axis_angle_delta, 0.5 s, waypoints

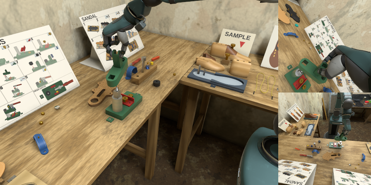R 631 45 256, 6 -14 -99, 97 25 2, 10, tips 16 29 124, 16 63 125, 7 45 62. Base. Camera 217 602 554, 41 -73 -55, -86 -51 3

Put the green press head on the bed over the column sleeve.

position: -0.5 -4.7 -2.8; rotation: 0.11 0.25 -0.96 6.2; gripper: 0.0; thumb: 0.1 2.4 -0.8; index: 0.4 -2.4 -1.0; middle: 0.0 0.0 0.0
base: 0.0 0.0 -0.1
